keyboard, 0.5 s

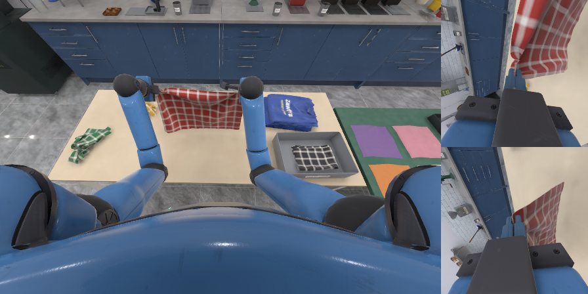R 105 495 555, 2 71 71, -1 71 -71, 6. L -306 493 562, 1 70 71, -1 71 -70, 3. Base. Head 0 62. Camera 867, 0 88 47, 100 0 0

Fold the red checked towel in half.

R> d9 f40 s27 k3 x6 L> a11 f39 s27 k3 z2
